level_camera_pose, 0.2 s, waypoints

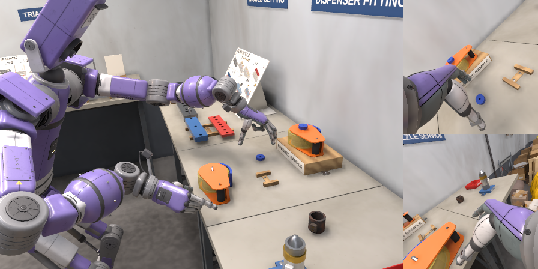R -46 542 745, 67 55 50, 60 0 -80, 70, tips 15 -11 123, 15 103 124, 6 43 75, -10 40 66. L 155 512 1017, 0 100 0, -100 0 3, 96, tips 15 11 123, 24 -104 124, 6 -106 125, -10 -40 66. Camera 1390, -3 42 91, 100 8 0
R488636436567555550560500420070t500500500i500500500m500500500r500500500 L539628504500600500400500503096t500500500i500500500m500500500r500500500

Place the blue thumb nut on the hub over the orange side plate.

R490637437567555550560500420051t500516501i500488501 L539630504500600500400500503076t500485501i500516501m500512500
